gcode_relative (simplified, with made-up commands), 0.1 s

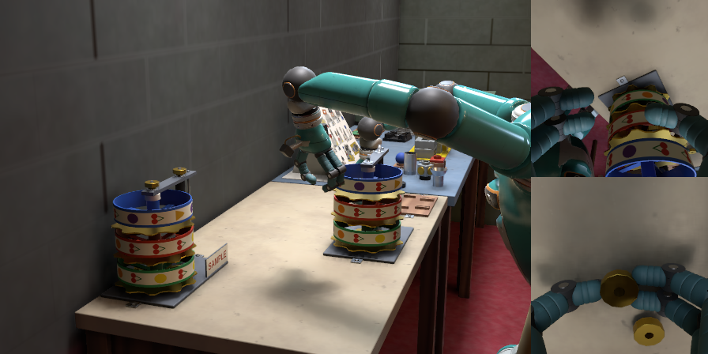R 525 -209 5, 0 0 -100, -99 14 0, 20, tips 0 -21 129, 12 18 130, -12 16 130. L 506 329 203, -14 -22 -96, 84 -55 0, 41, tips 0 29 130, 12 -28 131, -12 -28 131. Base. Camera 82 1750 597, 35 -90 -24, -93 -36 -1

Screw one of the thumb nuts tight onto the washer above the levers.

T1 G91 G1 X-1.0 Y9.0 Z20.4 A-0.1 B0.1 C2.3 S5.4
T1 M100 (thumb) 0.0 -0.9 1.2
T1 M100 (middle) 0.0 1.5 1.2
T2 G91 G1 X0.0 Y0.0 Z0.0 A0.0 B0.0 C0.0 S40.7
